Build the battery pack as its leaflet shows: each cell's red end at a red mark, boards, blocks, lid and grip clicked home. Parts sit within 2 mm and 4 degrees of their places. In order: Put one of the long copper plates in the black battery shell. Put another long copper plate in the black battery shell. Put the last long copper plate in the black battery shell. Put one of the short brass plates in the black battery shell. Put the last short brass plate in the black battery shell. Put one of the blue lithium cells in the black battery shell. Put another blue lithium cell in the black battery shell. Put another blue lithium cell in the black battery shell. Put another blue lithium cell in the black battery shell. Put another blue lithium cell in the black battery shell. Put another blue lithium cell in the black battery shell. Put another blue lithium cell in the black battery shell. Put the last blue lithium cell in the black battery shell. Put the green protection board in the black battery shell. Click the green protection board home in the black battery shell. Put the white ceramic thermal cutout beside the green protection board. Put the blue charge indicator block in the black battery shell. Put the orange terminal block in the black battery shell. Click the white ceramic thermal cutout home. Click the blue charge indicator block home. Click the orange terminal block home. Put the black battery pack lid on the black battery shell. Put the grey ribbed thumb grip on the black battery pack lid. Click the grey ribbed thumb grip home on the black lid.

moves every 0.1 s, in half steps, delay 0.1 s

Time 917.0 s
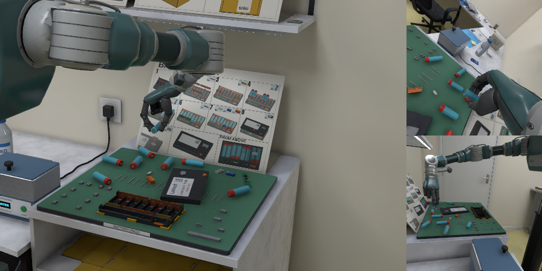C520 R476636643500600500403500525014t515533623i524562625m506562625r490543557l478542551e504564563

hold
R495508493
R494522486501502499500
R487538464
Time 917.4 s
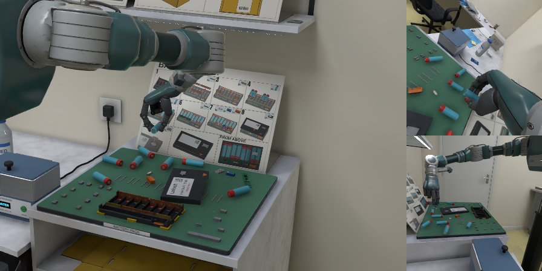C520 R476637642500600500403500525014t515533623i524562625m506562625r490543557l478542551e504564562

R480548439503504500500
R471546415506504500500e556508438
R465536396507504498500
R461518387507504498500
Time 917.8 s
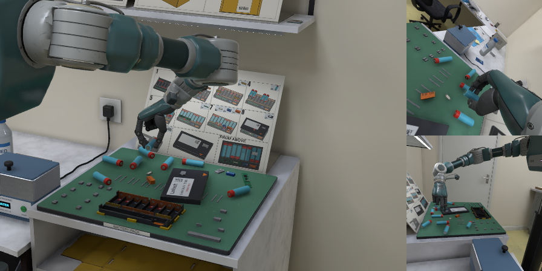C520 R472646630501600502404500527014t515533623i524562625m506562625r490543557l478542551e513567553

R460506386505504497500e550476435
R459498388505506497500e543466440
R459498388504506498500e535468446
R463500389504504498500e527468455
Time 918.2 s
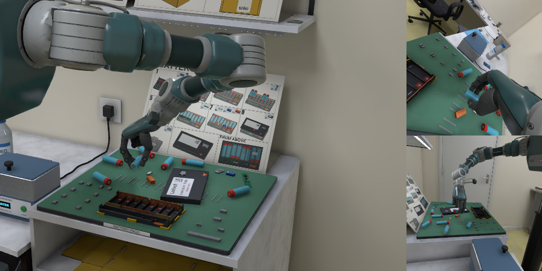C520 R464649606503600508405501531014t515533623i524562625m506562625r490543557l478542551e525562538

R465500393504504498500e523476456
R465500404504504498500
R469502418504504498500
R475506438
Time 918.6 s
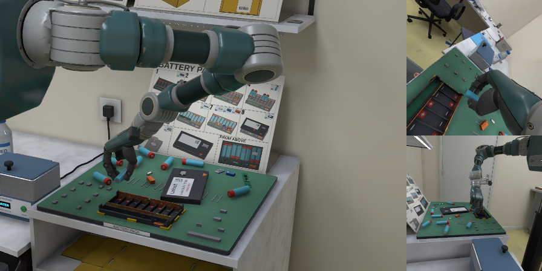C520 R457649583504599512406500534014t515533623i524562625m506562625r490543557l478542551e530557528

R483510456501502499500
R489514477
R494516489
R496512496
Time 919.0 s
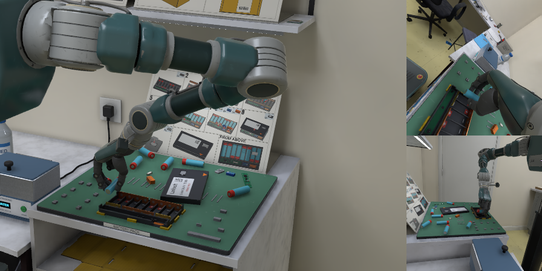C520 R454651573505599513407500536014t515533623i524562625m506562625r490543557l478542551e532562521

R497508497
hold
hold
hold
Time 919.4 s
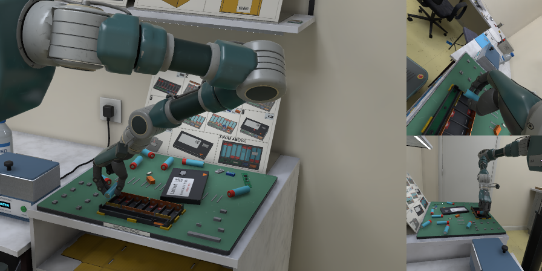C520 R454653573505599513407500536014t515533623i524562625m506562625r490543557l478542551e532563521

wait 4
R494498500
hold
hold
R499500499
hold
hold
R501504496500500503500
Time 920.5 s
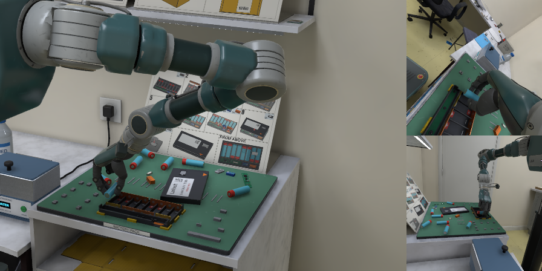C520 R454653573505599513407500536014t515533623i524562625m506562625r490543557l478542551e531563521

R508508494500500506500
R508510494502500504500
R501508496
R496506496
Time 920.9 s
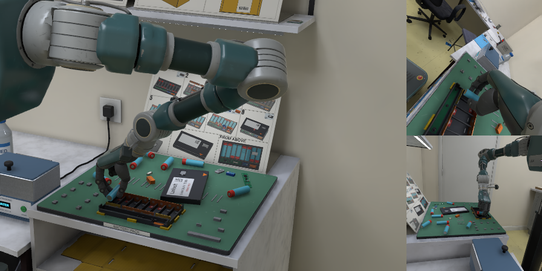C520 R455655572503599513407498536014t515533623i524562625m506562625r490543557l478542551e532562520

R494502497497500500500
R496502496496500502500
R497502497496500502500
R497502497493500502500
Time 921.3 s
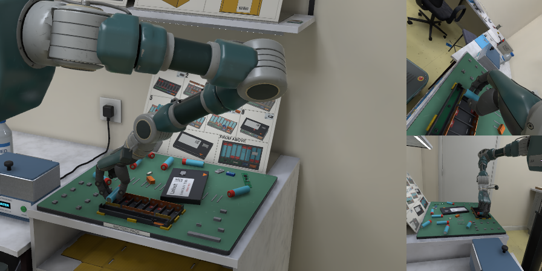C520 R455656572502599512407497536014t515533623i524562625m506562625r490543557l478542551e532562521

R496502499490500502500
R497502500492500503500e495490517
R497504500492500503500e498498509
R497506500493500502500
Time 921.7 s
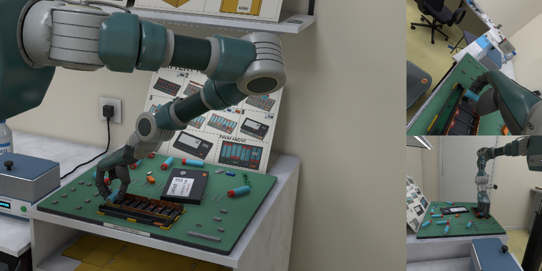C520 R455656572500600506407498536014t515533623i524562625m506562625r490543557l478542551e531560525

R496506502495500503500e499508501
R497506500495500503500e500512494
R496504499e498516493
Re500510494
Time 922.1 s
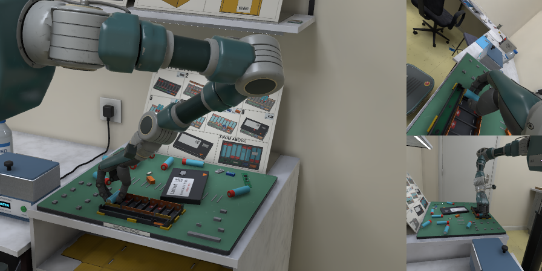C520 R455658572497600501407497536014t515533623i524562625m506562624r490543557l478542551e530562525

R499504499
Rt502513496i498494498m501496499r499501499
R499502499499500499500
hold
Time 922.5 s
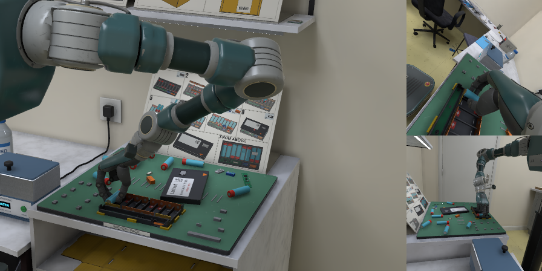C520 R455658572497600501407497536014t515533623i524562625m506561624r490543557l478542551e530563525

hold
hold
hold
hold
hold
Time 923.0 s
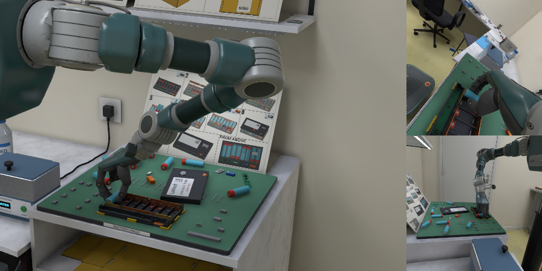C520 R455658573497600500407497536014t516533623i523562625m507561624r489543556l478542551e530563525

hold
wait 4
Rt500510498i500496499m500498500
Rt500503499i500498500m500499500
Rt500499500i500501500m500501500
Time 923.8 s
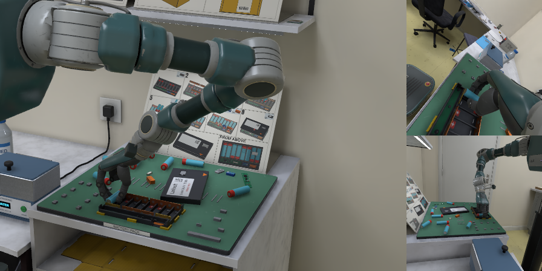C520 R455658573497600500407497536014t516532624i523562625m507561624r489543556l478542551e530563525

Ri500501500
Rt500499500i500502500m500503500
Rt500498500i500503500
Rt500497500i500504500m500505501
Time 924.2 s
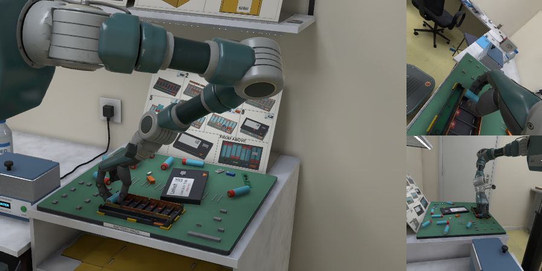C520 R455658572497600500407497536018t516530624i523563625m507562623r489543556l478542551e530563525

R497502497m500506501
Ri500501500m501507502
Rm501507502
Rm501507502
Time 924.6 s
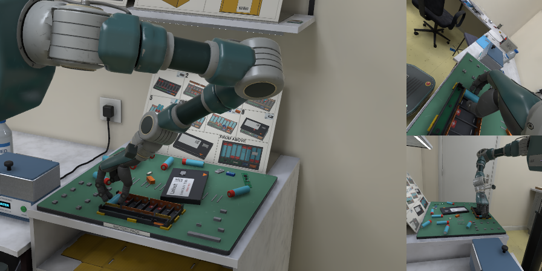C520 R455658572497600500407498536023t515528624i523567625m507565623r489543556l478542551e530563525

R496498499t500499500i500501500m500502501r500498502l500499502
R496494499t500498500i500502500m499500500r500499503l501497503
R496488499t500497500r500498506l501498505
R497482497r500500504l500499503
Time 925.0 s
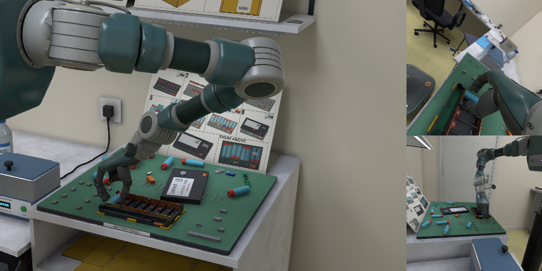C520 R455657572497600500407498536027t515526624i523568625m507570625r490542559l478540553e530563525

R499478499i501501500r500499503l500500502
R499476501500502500500r500500502l500500502
R500474508500512500500r500500502
R504474517500524500500r500500502
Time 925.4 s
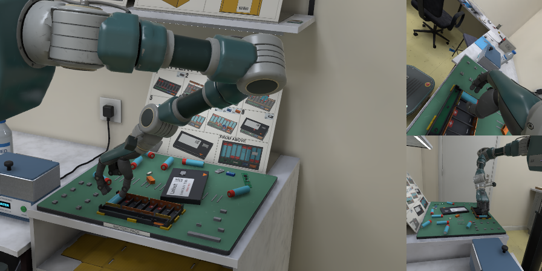C520 R455653573497600500407498538030t515525624i524569625m506569625r490541563l478539557e531561523

R509482529500542500500r500500502l501500502e505520464
R516494542499560499500e502548453
R521500548500572497500e498558455
R523500555501578499500r500499501e491560468
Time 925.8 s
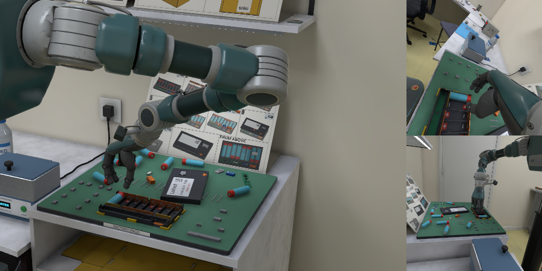C520 R459650580498600500426498568030t515525624i524569625m506569625r490541565l479539559e532564517

R524498560501580499500
R524500560501580499500
R524500557501582499500
R524500557501582499500
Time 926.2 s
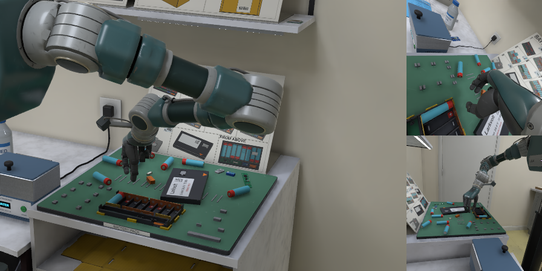C520 R465650593498600501477499597030t515525624i524569625m506569625r490540566l479539559e529577513

R524500557501580499500e464548543
R521500557499580499500e461542556
R521500557499580499500e452542562
R521500557499580499500e447542565
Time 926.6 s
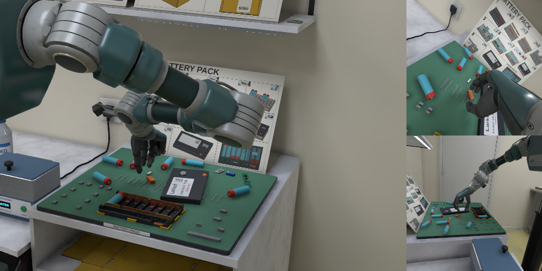C520 R471649606499600502537499593030t515525624i524569625m506569625r490540566l479539559e521588522

R523500555499580499500e440536570
R521500554499580499500e437526576
R520500556499580499500e436512580
R521498557497578497500
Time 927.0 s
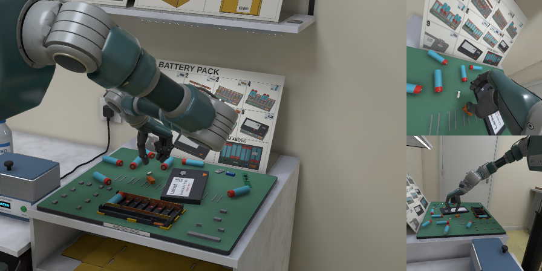C520 R476650618499600502583499555030t515525624i524569625m506569625r490540566l479539559e509596536

R523498555497576500500
R521500551497574500500
R518500546499566499500
R513500539499556499500
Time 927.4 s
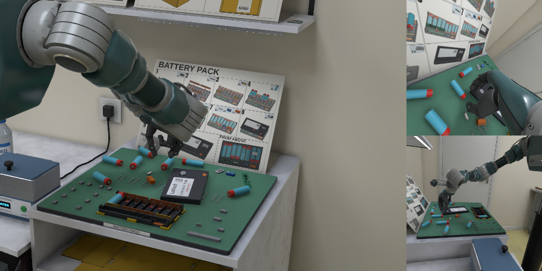C520 R482650630499600501600501501030t515525624i524569625m506569625r490540566l479539559e493597552

R510502528500542500500
R505508518501528499500
R502512510501516499500
R500516503500508500500
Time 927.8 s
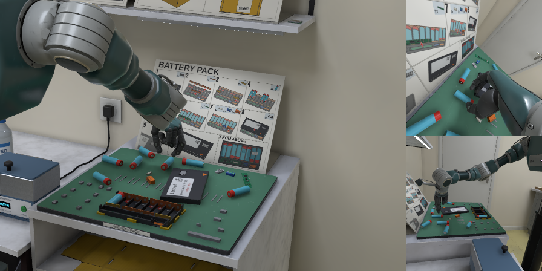C520 R485651636500600501596500473030t515525624i524569625m506569625r490540566l479539559e481594562

R497512500
R497508500
hold
hold
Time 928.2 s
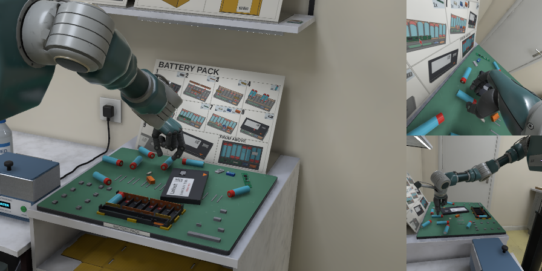C520 R485654637499600501596501470030t515525624i524569625m506569625r490540566l479539559e479594564

R497498497
hold
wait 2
R499510501499502499500
R499522501t500503500i499499500m500499500
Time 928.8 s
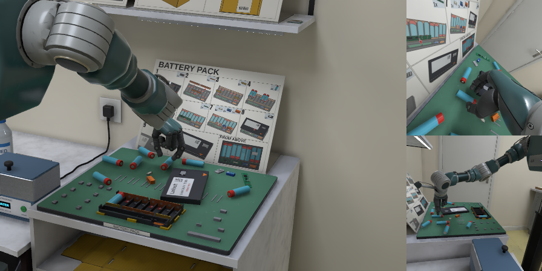C520 R485654637499600501596501471030t515525624i524569625m506569625r490540566l479539559e479594563

R499526501t500501501i500499501
R499524499t500501500i500500501
R497516497t500506499i500497500m500497500r500500499l500500499
R497510497t500501500i500498500m500500501r501500500l500500501
